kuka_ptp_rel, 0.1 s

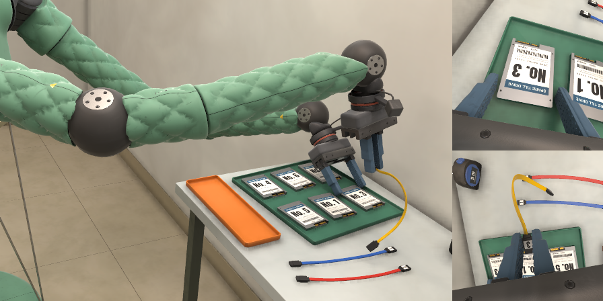R joints 84 10 -66 52 -123 92 -104, 1086 -33 188, 29 -5 -95, -61 -78 -15, 13. L joints 46 22 -26 77 -127 62 -20, 1054 185 20, 62 -49 -62, -62 -78 0, 76. Torso joints 584. Camera 1023 -1119 671, -20 88 -42, 96 26 10

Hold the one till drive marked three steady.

R: GRIP(0.0)
